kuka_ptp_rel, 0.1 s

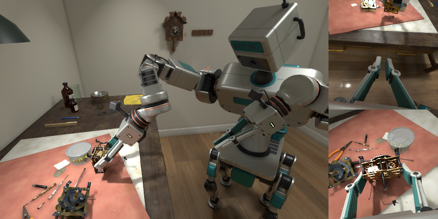R joints 156 27 -118 84 -142 108 69, 840 -345 87, 43 -55 -72, -78 -62 1, 87. L joints 135 32 -73 123 97 -78 -117, 625 -26 139, 43 -61 -67, -82 -57 0, 12. Torso joints 61. Camera 1085 111 468, -72 -56 -41, -61 79 -2

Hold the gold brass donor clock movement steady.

R: PTP_REL {A1 0.34, A2 1.93, A3 0.62, A4 2.31, A5 -0.09, A6 -2.32, A7 -1.66}
R: GRIP(77.5)
